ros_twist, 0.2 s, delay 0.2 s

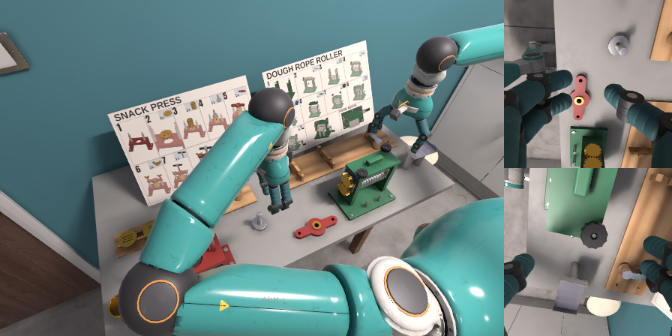R 407 -118 197, 2 -1 -100, 96 27 2, 95, tips 0 -57 145, 12 56 146, -12 55 146. L 365 284 221, -1 0 -100, 100 0 -1, 28, tips 0 23 145, 12 -22 147, -12 -22 147. Base. Camera 54 446 726, 61 -24 -75, -41 -91 -5

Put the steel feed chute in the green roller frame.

right_twist: {linear: {x: -0.022, y: -0.167, z: 0.001}, angular: {x: -0.19, y: -0.19, z: 1.32}}
right_gripper: {position: 0.096}
right_thumb: {thumb_x: 0.000, thumb_y: 0.000, thumb_z: 0.000}
right_index: {index_x: 0.000, index_y: 0.000, index_z: 0.000}
right_middle: {middle_x: 0.000, middle_y: 0.000, middle_z: 0.000}
left_twist: {linear: {x: 0.000, y: 0.000, z: 0.000}, angular: {x: 0.00, y: 0.00, z: 0.00}}
left_gripper: {position: 0.028}
left_thumb: {thumb_x: 0.000, thumb_y: 0.000, thumb_z: 0.000}
left_index: {index_x: 0.000, index_y: 0.000, index_z: 0.000}
left_middle: {middle_x: 0.000, middle_y: 0.000, middle_z: 0.000}
cmd_vel: {linear: {x: 0.000, y: 0.000}, angular: {z: 0.00}}
